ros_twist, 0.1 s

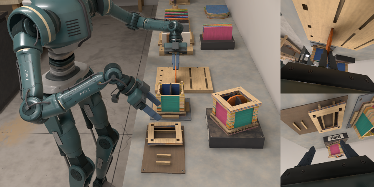R 553 -197 131, 63 28 -73, -40 92 0, 82. L 460 244 79, 24 -66 -72, 94 35 0, 5. Base. Camera 945 -1049 758, -41 76 -51, 90 44 -6

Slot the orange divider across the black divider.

right_twist: {linear: {x: 0.000, y: 0.000, z: 0.000}, angular: {x: 0.00, y: 0.00, z: 0.00}}
right_gripper: {position: 0.082}
left_twist: {linear: {x: 0.001, y: 0.000, z: 0.060}, angular: {x: 0.00, y: 0.00, z: 0.00}}
left_gripper: {position: 0.000}
cmd_vel: {linear: {x: 0.000, y: 0.000}, angular: {z: 0.00}}
